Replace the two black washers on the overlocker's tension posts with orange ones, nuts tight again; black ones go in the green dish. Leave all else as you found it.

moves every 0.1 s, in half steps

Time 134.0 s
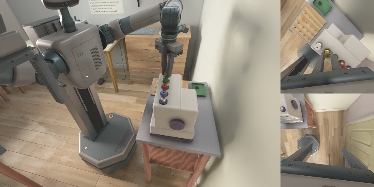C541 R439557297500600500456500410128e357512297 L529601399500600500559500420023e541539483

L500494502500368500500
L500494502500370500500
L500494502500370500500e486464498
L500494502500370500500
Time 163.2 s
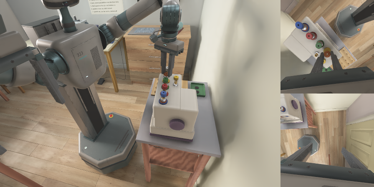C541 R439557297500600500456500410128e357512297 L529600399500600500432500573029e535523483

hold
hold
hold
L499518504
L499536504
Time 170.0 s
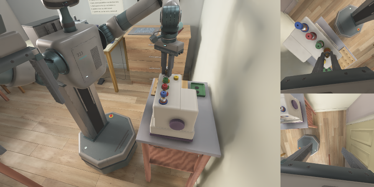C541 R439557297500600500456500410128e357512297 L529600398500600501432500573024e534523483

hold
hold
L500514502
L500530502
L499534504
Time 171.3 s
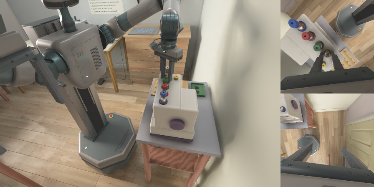C541 R439557297500600500456500410128e357512297 L529607398500600500432500573034e536526482

L497480504
L500466502
L500454502
L500448502
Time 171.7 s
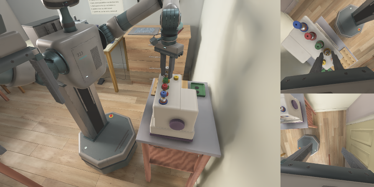C541 R439557297500600500456500410128e357512297 L529601398500600500432500573034e535524483

L499446504500500500497
L511452508
L527460510
L548474515
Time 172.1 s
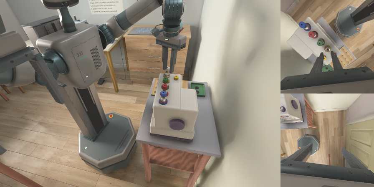C541 R439557297500600500456500410128e357512297 L532594399500600500432500573031e534521484

L562488518
L562508518
L548522515
L529542510
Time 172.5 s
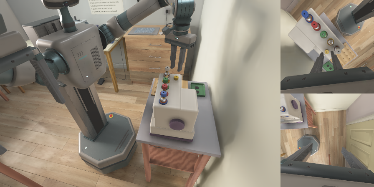C541 R439557297500600500456500410128e357512297 L541595402500600500432500573031e535524487

L511552506
L501548504
L499536504
L500520502
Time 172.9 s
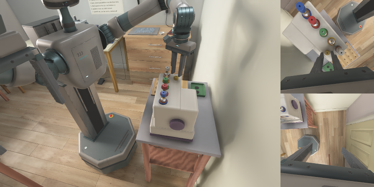C541 R439557297500600500456500410128e357512297 L542603402500600500432500573031e537528487

hold
hold
hold
L497516504
L499530504e505512495
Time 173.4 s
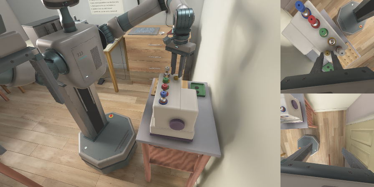C541 R439557297500600500456500410128e357512297 L542605402500600500432500573031e538529487

L499536504e505512495
L500526502
L500514502
hold
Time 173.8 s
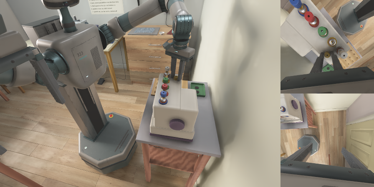C541 R439557297500600500456500410128e357512297 L542610402500600500432500573031e538530486

hold
L497498504500500500488
hold
hold
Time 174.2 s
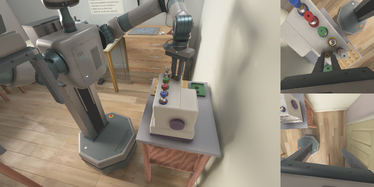C541 R439557297500600500456500410128e357512297 L542610402500600500432500573023e538531486

L500498502
L500498502500500500495
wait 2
L499488504
L499476504
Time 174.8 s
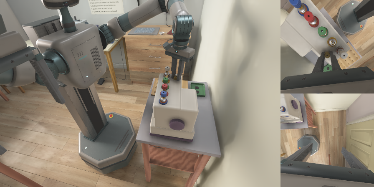C541 R439557297500600500456500410128e357512297 L542609402500600500432500573023e538530486

L500458502
L498444502
L498434502
L495434503
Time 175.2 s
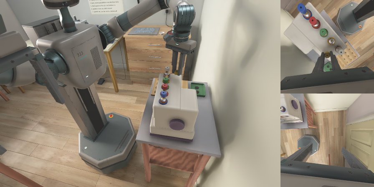C541 R439557297500600500456500410128e357512297 L542600402500600500432500573023e536527487

L486444500
L470456495
L451472490
L437488488
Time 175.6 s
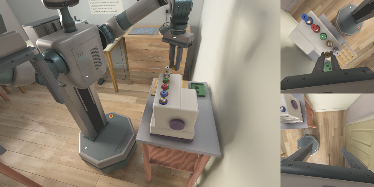C541 R439557297500600500456500410128e357512297 L537593400500600500432500573023e534522486

L437508488
L449520490
L470528495
L486530500
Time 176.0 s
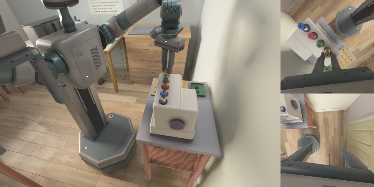C541 R439557297500600500456500410128e357512297 L529596398500600501432500573023e534521483

L495524503
L497518504
L499510504
L500508502
